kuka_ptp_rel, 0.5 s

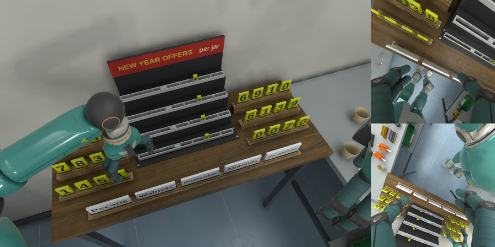R joints 9 145 68 89 -33 116 100, 315 -199 450, 0 0 -100, -73 68 0, 92, tips 0 -58 146, 12 52 147, -12 52 147. L joints 117 70 -63 105 -73 103 14, 482 187 209, 0 0 -100, 64 -77 0, 93, tips 0 58 146, 12 -52 147, -12 -52 147. Torso joints 388. Base. Camera 205 29 803, 55 2 -83, -3 -100 -4

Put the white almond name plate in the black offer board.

R: PTP_REL {A1 1.09, A2 0.22, A3 -1.22, A4 0.05, A5 0.21, A6 -0.48, A7 -39.77}
R: GRIP(56.1)
R: SET_thumb({thumb_x 0.0, thumb_y 12.9, thumb_z 0.3})
R: SET_index({index_x 0.0, index_y -17.8, index_z 0.0})
R: SET_middle({middle_x 0.0, middle_y -17.8, middle_z 0.0})
L: PTP_REL {A1 3.38, A2 1.01, A3 -4.39, A4 0.18, A5 1.44, A6 -2.14, A7 45.11}
L: GRIP(58.4)
L: SET_thumb({thumb_x 0.0, thumb_y -13.0, thumb_z 0.1})
L: SET_index({index_x 0.0, index_y 18.0, index_z 0.0})
L: SET_middle({middle_x 0.0, middle_y 18.0, middle_z 0.0})
SET_torso({t1 -0.9})
